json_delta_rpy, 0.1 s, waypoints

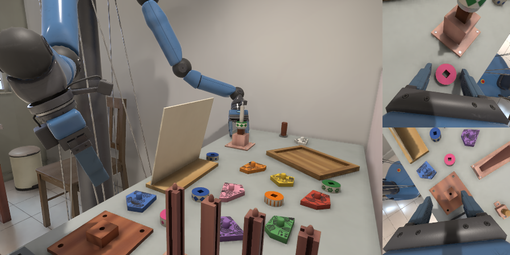R 483 -479 156, 16 33 -93, 90 -44 0, 70. L 501 368 21, 27 -51 -82, -89 -46 0, 69. Base. Camera 854 -765 346, -47 85 -24, 88 48 0

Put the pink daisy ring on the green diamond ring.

{"right": {"position": {"x": -0.6, "y": 0.3, "z": -0.2}}, "left": {"position": {"x": 0.4, "y": -0.2, "z": 0.1}, "rotation": {"roll": 0.1, "pitch": 0.0, "yaw": 0.0}, "grip": 0.65}}
